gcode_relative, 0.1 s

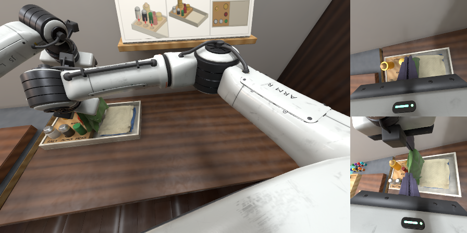R 555 191 994, 67 28 -68, -15 -85 -50, 2. L 685 172 997, 46 12 -88, -16 -96 -21, 2. Base. Head -19 49. Camera 144 -25 1305, 62 -21 -75, -32 -95 0

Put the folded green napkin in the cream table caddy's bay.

T1 G91 G1 X0.1 Y-1.6 Z-5.9 A0.0 B0.0 C0.0 S0.9
T2 G91 G1 X-0.2 Y-0.8 Z-6.0 A0.0 B0.0 C0.0 S1.0
